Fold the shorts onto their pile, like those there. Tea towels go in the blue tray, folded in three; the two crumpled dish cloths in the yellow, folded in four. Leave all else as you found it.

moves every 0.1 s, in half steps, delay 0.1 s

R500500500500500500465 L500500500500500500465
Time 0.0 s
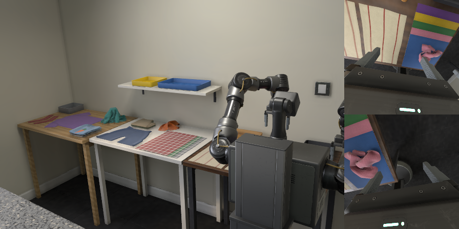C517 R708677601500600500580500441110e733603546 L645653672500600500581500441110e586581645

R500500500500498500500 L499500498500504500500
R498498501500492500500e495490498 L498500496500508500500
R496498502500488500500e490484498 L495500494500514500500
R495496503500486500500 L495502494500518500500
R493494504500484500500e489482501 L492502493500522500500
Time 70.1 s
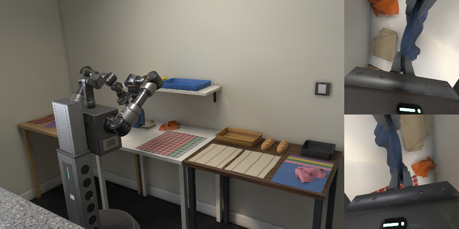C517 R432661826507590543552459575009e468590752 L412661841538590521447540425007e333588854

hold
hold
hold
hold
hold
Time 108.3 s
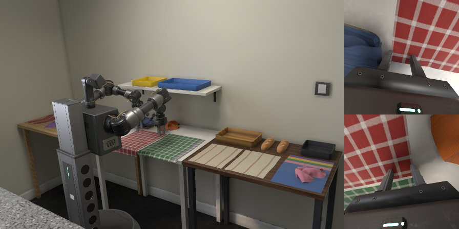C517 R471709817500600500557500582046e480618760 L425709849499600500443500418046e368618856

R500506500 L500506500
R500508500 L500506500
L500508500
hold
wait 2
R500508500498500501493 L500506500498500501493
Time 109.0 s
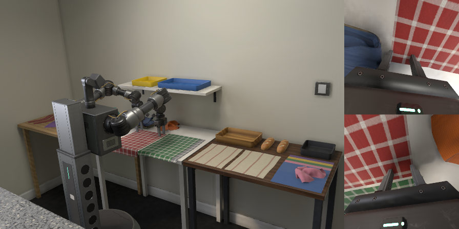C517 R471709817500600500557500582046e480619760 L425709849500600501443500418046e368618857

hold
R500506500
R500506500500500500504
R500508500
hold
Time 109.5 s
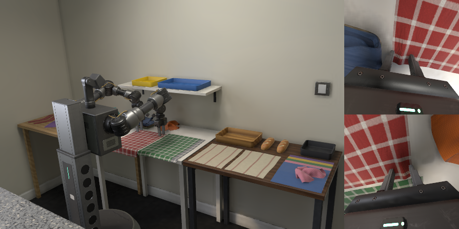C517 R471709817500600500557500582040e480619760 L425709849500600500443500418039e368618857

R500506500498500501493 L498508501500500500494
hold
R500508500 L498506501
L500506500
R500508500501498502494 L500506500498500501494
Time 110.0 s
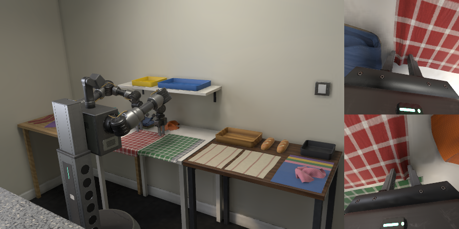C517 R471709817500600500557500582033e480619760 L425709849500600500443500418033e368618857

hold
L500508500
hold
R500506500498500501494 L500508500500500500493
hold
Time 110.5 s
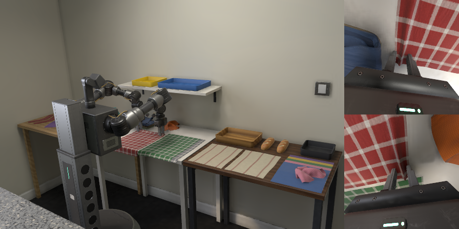C517 R471709817500600500556500583022e481619760 L425709849500600500443500418022e368619857

R502508499 L498506501
hold
R500508500500500500494 L500508500498500501494
hold
hold
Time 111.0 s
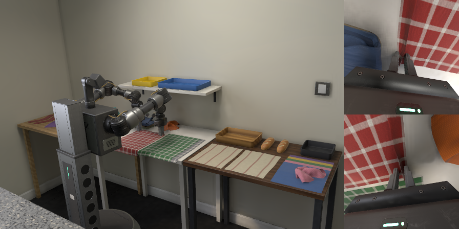C517 R471709817500600500556500583016e481619760 L425709849500600500443500418015e368619857

L500506500
R500506500498500501494 L500506500500500500494
L500508500
R502508499
hold
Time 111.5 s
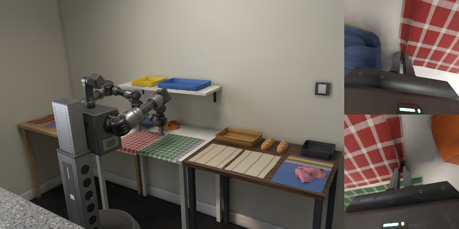C517 R471709817500600500556500583010e480619760 L425709849500600500444500417009e368619857

R502508499500500500495 L500506500498500501495
R500508500500500500495 L500508500498500501495
hold
hold
hold
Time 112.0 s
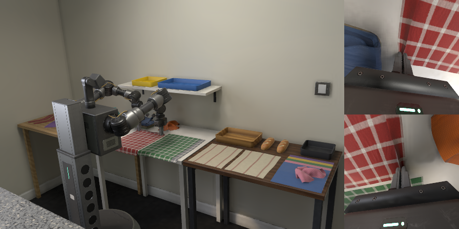C517 R471709817500600500556500583003e481619760 L425709849500600500444500417002e368619857

hold
L500506500
hold
L501508502
R500506500
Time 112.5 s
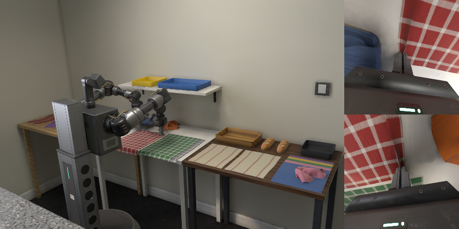C517 R471709817500600500556500583003e481619760 L425709849500600500444500417002e368619857

hold
R500508500
hold
L500506500
hold
L500508500
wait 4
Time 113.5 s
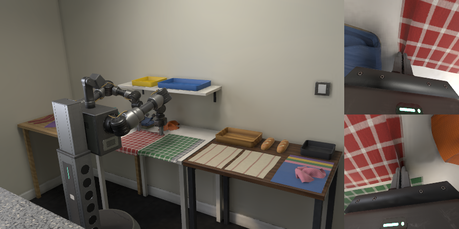C517 R471709817500600500556500583003e481619760 L425709849500600500444500417002e368619857

hold
hold
hold
hold
hold
L500506500
hold
L501508502
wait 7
L500506500
hold
L500508500
hold
hold
hold
hold
hold
hold
L500506500
hold
L500508500
hold
R500506500
hold
R500508500
L500506500
hold
hold
L500508500
hold
hold
hold
R500502500502500499500 L501502502504500498500
R500496500506500495500 L501496502507500496500
R503488501510502493500 L501488502512500492500
R503480501513502491500 L501480502513500491500
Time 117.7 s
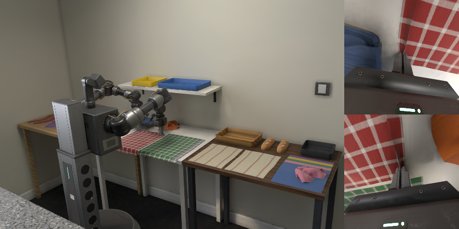C517 R471709818501600502556498583003e481619759 L425709850501600502444502417002e367618857

R501476502513500491500 L501476502515502490500
R501476502513500491500 L501476502515502490500
R503478505513500491500 L502478504513500491500
R503478505512500492500 L503478505512500492500
R503478505512500492500 L504480504510500493500
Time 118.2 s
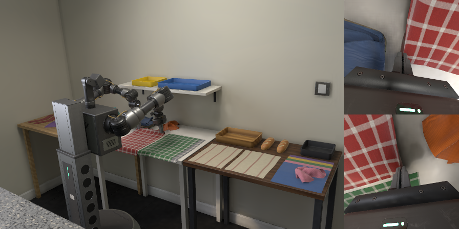C517 R472704818509599513556484581003e484615755 L425704850509599514444517419002e364614857

R504480504510500493500 L504480503510500493500
R504480504510500493500 L504480504510500493500
R504480507510500493500 L504478507512500492500
R504478507512500492500 L504478507510500493500
R504478507512500492500 L504480504510500493500
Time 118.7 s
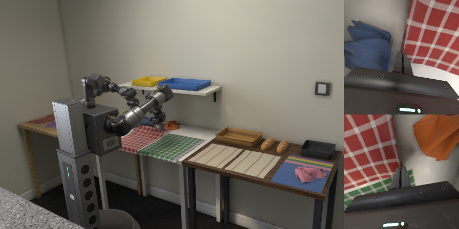C517 R473699820515596522555474579003e485611752 L426699852515596523445527421002e363610856

R505478506511500495500 L505478506512500494500
R506478508511500495500 L506478508512500494500
R509476509512500492500 L507476510512500492500
R507476510512500492500 L507478510512500492500
R505480509510500493500 L505480509510500493500
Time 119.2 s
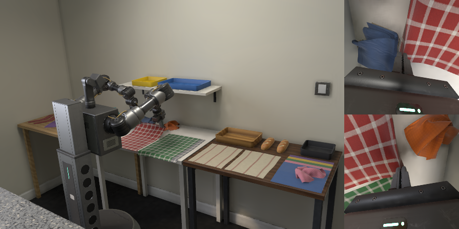C517 R474693821521593531553463576003e485608749 L428693853521593531447538424002e362607855

R504486507508500494500 L504484507506500495500
R502492504
L501496502502500499500
hold
hold
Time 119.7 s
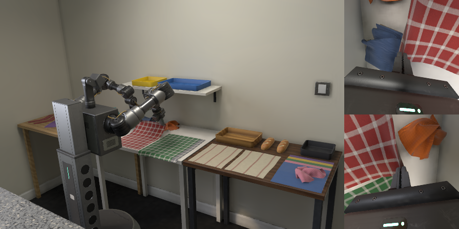C517 R475690823525590536551457574003e485607748 L428690855525590536449543426002e361605855

hold
R500492500502500499500 L501494502502500499500e499490494
R501484502505500497500e496486493 L503484501504500496500
R504476503507500496500 L504476503506500495500
R504472503506500495500 L501472502506500495500
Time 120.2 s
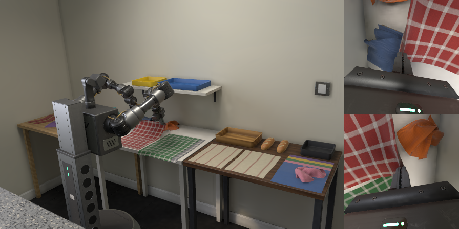C517 R475688823526589537551455573003e485606748 L429688855526589538449546427002e361603854

R502476504506498495500 L502476504507500496500
R501482502505498497500 L501482502505500497500
R499492498504500498500 L501490497e499488494
R496496493 L496498493e500484491
R491502487 L491502487e501482488
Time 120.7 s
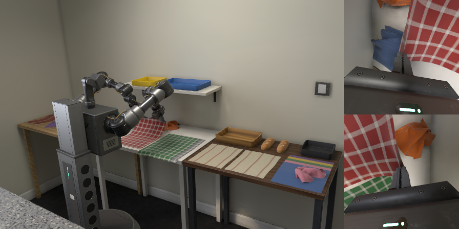C517 R475684823528587541549450571003e485603746 L429684855528587541450550429002e360600852

R486504480 L485504483e500482487
R484504477 L483504475e499486489
R482504473 L482506473e501490493
R482504473 L483506475
R483506475 L484506477
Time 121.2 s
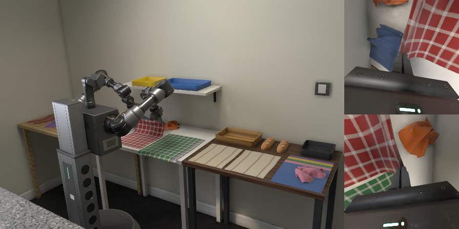C517 R472685818528587541549450571003e485602744 L425685850528587541451550429002e360596850

R485508479 L484506477
R485510479 L485508479
R485512479 L485512479
R486512478498500501500 L486514478
R487514479 L487514479498500501500
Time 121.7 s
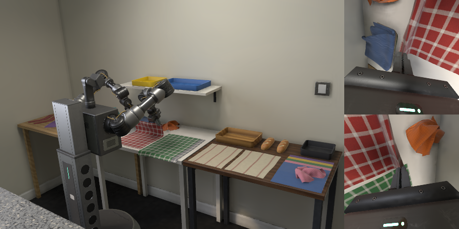C517 R468687813528587541549450571003e485602744 L422687845528587541451550429002e362596848

R487516479 L486514480
R486516480498500501500 L486516480
R486516480 L486518480
R487516482 L488518481498500501500
R487518482 L487516482
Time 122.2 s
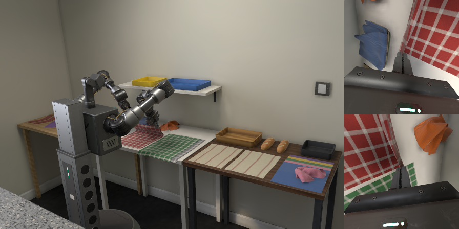C517 R465691808528587540549451572003e486603744 L418691840528587541450549429002e364597848

R487518484e498502505 L489516483
R489518483498500501500e497500504 L489516483
R490516485 L490518485
R490516485 L490516485
R491516487 L490516485498500501500
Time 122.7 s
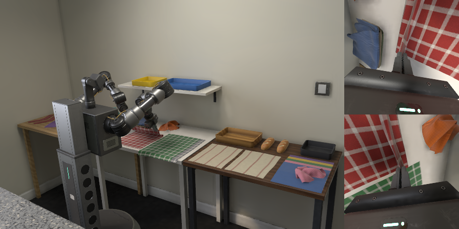C517 R462695804527588540550452572003e485603745 L416695836528587540450548428002e367599847

R491518487 L491518487
R491518487499500503500 L491520487
R491518487 L491520487
R491520487498500501500 L491518487e516504492
R491522487 L490520489498500501500e514506493
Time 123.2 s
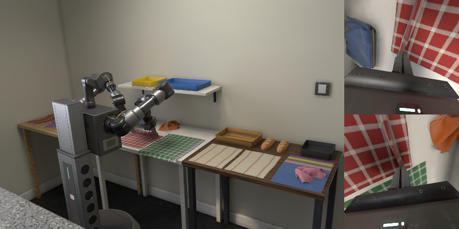C517 R460699801526588539550453572003e485606747 L413700832527588539450548428002e370601846

R490524489498500501500 L490522489e515510495
R490524489 L492526488496500502500
R493524490498500501500 L493524490
R495520489498500501500 L494520492499500503500
R497512495 L495512494
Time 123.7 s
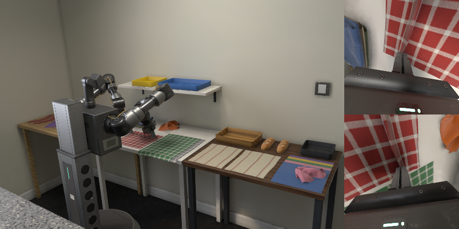C517 R458705798526589538550454573003e485609750 L411705830526589538450546427002e374604845

hold
hold
L500500500
hold
R499500498496500502500 L500500500496500502500
R496502497492500506500 L498500496493500504500
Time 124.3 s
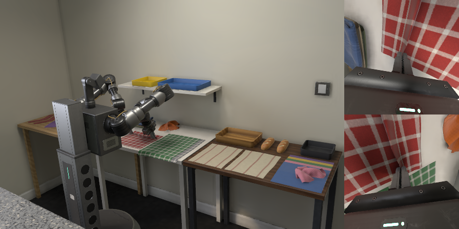C517 R458706797526589537551455573003e485611751 L411707829526589538449545427002e375605845

R496502496488500508500 L496502496488498506500
R493502495485500510500 L496502496485498510500
R495502494483500511506 L495502494481500512506
R495504494482500513500 L496502493481500512500
R496504493484500513509 L496502493483500511509
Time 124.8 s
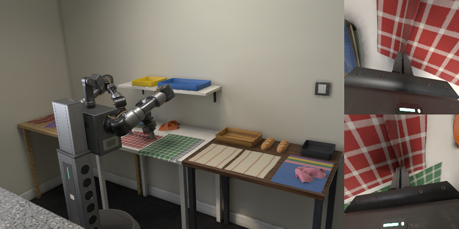C517 R456707796519594527554467578003e487611749 L410707828519595527447533422002e370606849

R495504494484500513500 L497502495484500513500
R496502496483500511504 L496502496484500513513
R496502496483500511500 L496504496483500511500
R495502494483500511500 L495504494483500511500
R495502491484500513500 L495504494483500511500
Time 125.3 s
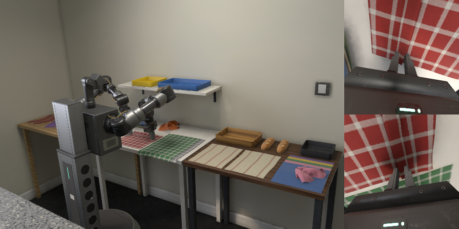C517 R455708795509599513556484581016e488612748 L409708827509599513444516418015e365608854

R495502491484500513500e496502504 L495502491483500511500
R495502491483500511500 L495502489483500511500
R493502490485500510500 L492500488485500510500
R492500488488500508500 L493500490488500508500
R492500488492500506500 L492500488490500507500
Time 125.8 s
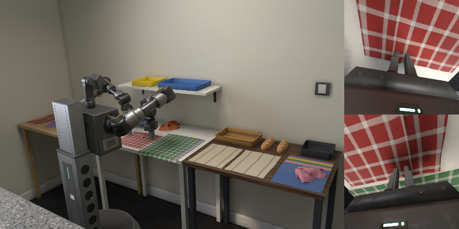C517 R454708793499600499557501582016e488613748 L408708825500600499444500417015e363611857

R491500487493500504500 L491500487494500505500
R489500483495500503500 L489500483495500503500
R487500482495500503500 L487500482495500503500
R485500479496500504500 L485500479
R485500479 L484500477497500504500e503494496
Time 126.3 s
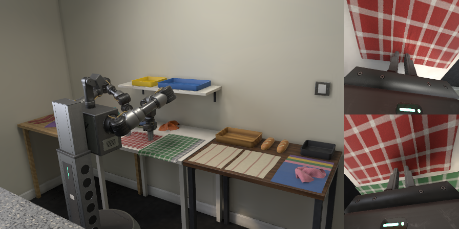C517 R451708789496600494557507582016e488614748 L405708821497600494444493418015e362612858

R484500477496500502500 L484500477
R483500475 L484500477496500502500
R483500475496500502500 L484500477496500502500
R484500477 L484500477496500502500
R485496479499500503505 L486496476498500501505
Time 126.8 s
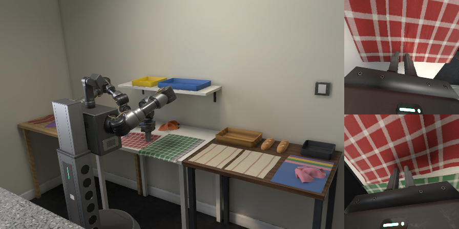C517 R447708783495600492557510582016e489614748 L401708815495600492444490418015e363612857

R487488479 L486488478500500500500
R487476479502500499510 L485478479502500499506
R485466479503500496500 L486468480504500498500
R486462480503500496504e494460483 L487464482504500498505
R488468486 L490466485
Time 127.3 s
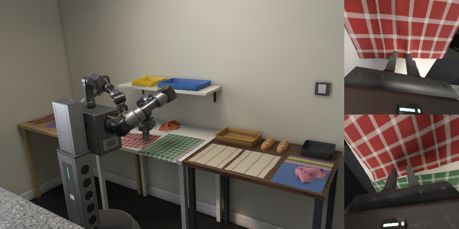C517 R444703778495600493557508582030e489611745 L398704810496600493444492418030e363609856

R495478489502500499500 L492478488502500499500
R497490495 L497490495
hold
hold
R505502506502496499505 L501502497500498500505
R510504511504492498511 L502504495504494498510
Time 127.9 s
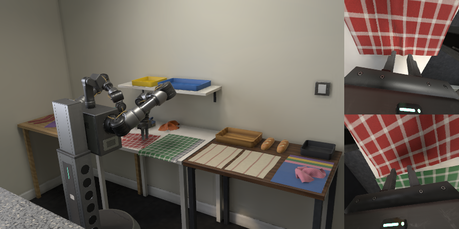C517 R443700776496600494557507582030e488606743 L396700808496600494444493418030e362604854

R515506517505488497500 L504506491505490497500
R516508519504486496505 L504506491507488496506
R516510519506486495500 L504508491505486497500
R513512518507488496500 L502512495504488496500
R513518516505490497500 L501518497504488498500
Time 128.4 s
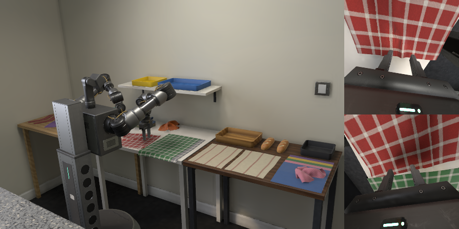C517 R446701780499600498549503587046e488607744 L397701806499600498450498413046e365604852

R511524512502490499500 L499524498502490499500e515510495
R506526508500492500500 L499526498500492500500
R504524507500494500500 L499524498500494500500
R502514504500496500500 L500514500
L500506500
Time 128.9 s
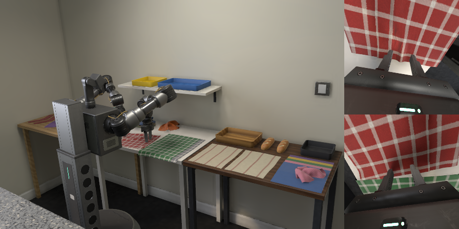C517 R448707783500600500542501591046e489611746 L397707806500600499458499409046e368607851

hold
hold
hold
R500502500
R500504500 L500502500
R500504500 L500504500
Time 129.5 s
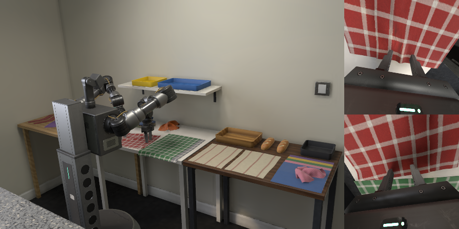C517 R448707783500600500541500591046e489612746 L397707806500600499458499409046e369608851

R500504500 L500506500
R500506500 L500506500
R500506500 L500506500
R500506500 L500506500
R500506500
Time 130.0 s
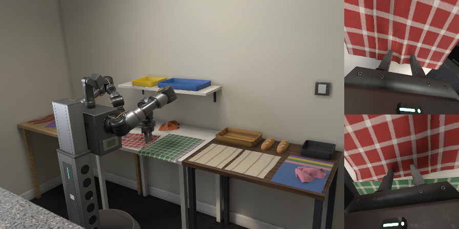C517 R449709783500600500541501591046e490613746 L397709806500600499458499409046e370609852

R500506500 L499504498
R499506498 L499506498
L500508500
L498508501500500500497
R500506500500500500490 L498506501500500500490
